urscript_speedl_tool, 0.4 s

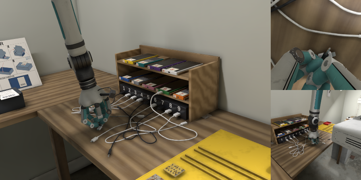R -159 449 886, 19 98 -5, -98 19 -7, 8, tips 0 1 135, -21 7 90, 11 17 134, 13 5 115, 9 -5 116. Base. Camera 459, -2 34 94, 100 7 0

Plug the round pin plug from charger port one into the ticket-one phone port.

speedl(in_tool([0.001, -0.005, 0.002, -0.02, 0.07, 0.33]), a=5)
rq_move(242)
set_thumb([0.000, 0.000, 0.000])
set_index([0.000, 0.000, 0.000])
set_middle([0.000, 0.000, 0.000])
set_ring([0.000, 0.000, 0.000])
set_little([0.000, 0.000, 0.000])
set_base([0.000, 0.000, 0.000])
